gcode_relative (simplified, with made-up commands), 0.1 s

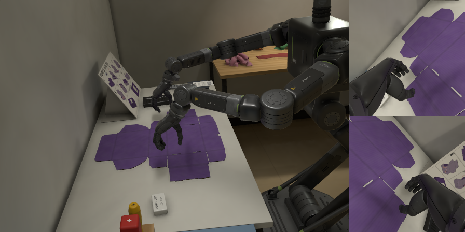R 657 -223 857, -16 -3 -99, 96 22 -16, 50, tips 15 14 125, 21 79 125, 4 79 126, -12 80 122, -27 82 109. L 627 209 909, -14 2 -99, -98 16 14, 50, tips 15 -14 124, 21 -79 125, 4 -80 126, -12 -80 122, -27 -82 109. Base. Camera 584 1241 1546, 2 -89 -45, -99 3 -10

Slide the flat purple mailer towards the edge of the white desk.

T1 G91 G1 X0.0 Y0.0 Z0.0 A0.0 B0.0 C0.0 S49.9
T2 G91 G1 X6.2 Y11.0 Z-15.1 A0.1 B0.4 C-0.4 S49.9
